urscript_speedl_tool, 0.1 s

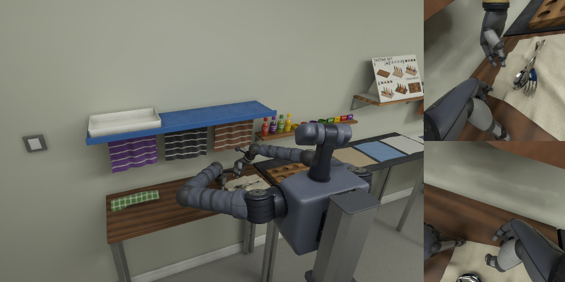R 141 935 1357, -30 86 -41, -34 31 89, 20, tips 15 23 124, 15 71 125, 7 44 74, -9 40 66, -21 39 59. L 62 952 1260, 7 100 -4, -16 -2 -99, 69, tips 15 12 123, 15 -101 125, 6 -43 74, -10 -40 66, -22 -39 59. Base. Camera 1816, 0 45 89, 100 1 0

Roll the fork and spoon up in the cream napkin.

speedl(in_tool([0.000, 0.000, 0.000, 0.00, 0.00, 0.00]), a=5) # right
rq_move(202) # right
set_thumb([0.000, 0.000, 0.000]) # right
set_index([0.000, 0.000, 0.000]) # right
set_middle([0.000, 0.000, 0.000]) # right
set_ring([0.000, 0.000, 0.000]) # right
set_little([0.000, 0.000, 0.000]) # right
speedl(in_tool([0.010, -0.004, 0.000, 0.00, 0.00, 0.00]), a=5) # left
rq_move(79) # left
set_thumb([0.000, 0.000, 0.000]) # left
set_index([0.000, 0.000, 0.000]) # left
set_middle([0.000, 0.000, 0.000]) # left
set_ring([0.000, 0.000, 0.000]) # left
set_little([0.000, 0.000, 0.000]) # left
set_base([0.000, 0.000, 0.00])
